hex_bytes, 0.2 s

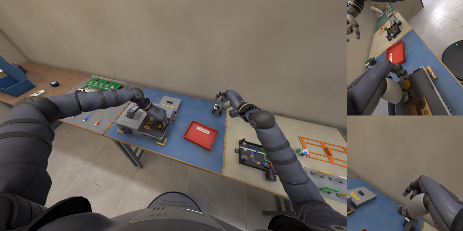R 224 409 432, -38 77 52, 4 -55 84, 16, tips 15 25 125, 15 68 126, 6 44 75, -10 40 66, -22 39 59. L -80 549 379, 0 100 0, -97 0 25, 30, tips 15 -24 124, 24 -69 125, 7 -69 126, -10 -40 66, -22 -40 59. Base. Head 4 50. Camera 632, 0 77 64, 100 0 0

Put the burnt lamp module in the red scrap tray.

800800800800800800D548008008008008008008008008008008008008008008008067FE800806803D2DB06800800800800800800800800800800800800800800800800800800800800
